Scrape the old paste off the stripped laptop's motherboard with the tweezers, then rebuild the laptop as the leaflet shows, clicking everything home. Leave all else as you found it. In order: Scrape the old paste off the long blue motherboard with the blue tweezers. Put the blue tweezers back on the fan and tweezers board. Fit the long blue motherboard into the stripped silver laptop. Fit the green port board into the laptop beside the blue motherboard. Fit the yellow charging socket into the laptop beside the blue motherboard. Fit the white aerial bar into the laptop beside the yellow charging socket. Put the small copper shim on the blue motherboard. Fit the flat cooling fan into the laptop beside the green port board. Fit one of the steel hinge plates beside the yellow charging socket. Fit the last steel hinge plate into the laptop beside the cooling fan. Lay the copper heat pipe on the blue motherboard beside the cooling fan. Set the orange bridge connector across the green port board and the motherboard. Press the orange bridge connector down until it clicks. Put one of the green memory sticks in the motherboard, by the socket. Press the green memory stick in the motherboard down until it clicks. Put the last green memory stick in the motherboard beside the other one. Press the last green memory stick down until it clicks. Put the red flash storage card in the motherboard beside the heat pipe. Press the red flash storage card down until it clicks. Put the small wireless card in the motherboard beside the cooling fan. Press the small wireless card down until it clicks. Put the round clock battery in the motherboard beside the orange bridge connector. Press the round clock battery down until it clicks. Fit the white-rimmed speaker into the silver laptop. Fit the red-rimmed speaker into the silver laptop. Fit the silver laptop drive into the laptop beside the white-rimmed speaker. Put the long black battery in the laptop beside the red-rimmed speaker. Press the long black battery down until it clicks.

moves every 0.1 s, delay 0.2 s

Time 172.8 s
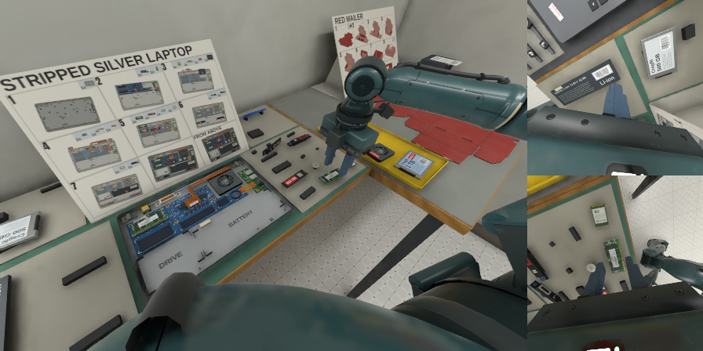C546 R544589349501600500554500416037e609537310 L383573284501600500505500600000e366530212 E480546

R500508500
R500516500500501500500
R500517500
R500513500
R500507500
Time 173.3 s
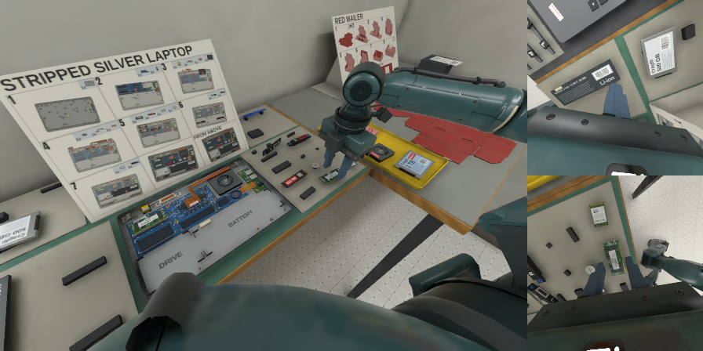C546 R544592349501600500554500416037e609538310 L383573284501600500505500600000e366530212 E480546

hold
hold
R500500500500500500481
hold
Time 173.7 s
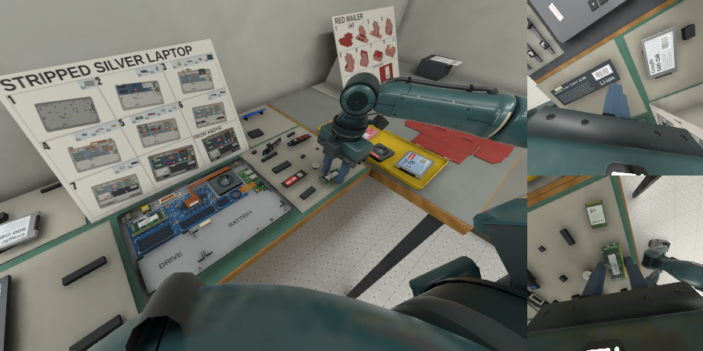C546 R544596349501600500554500416037e609539310 L383573284501600500505500600000e366530212 E480546

hold
hold
R500498500
R500490500
